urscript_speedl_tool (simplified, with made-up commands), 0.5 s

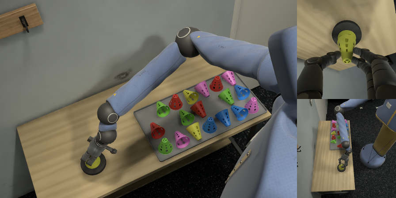R -386 1457 784, -47 87 16, -36 -2 -93, 30, tips 0 -27 176, 15 27 178, -15 23 178. Base. Camera 1570, -6 80 59, 100 8 0

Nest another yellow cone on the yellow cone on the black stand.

speedl(in_tool([0.018, -0.001, 0.029, -0.01, 0.00, 0.01]), a=5)
rq_move(229)
set_thumb([0.000, 0.000, 0.000])
set_index([0.000, 0.000, 0.000])
set_middle([0.000, 0.000, 0.000])
set_base([0.000, 0.000, 0.000])
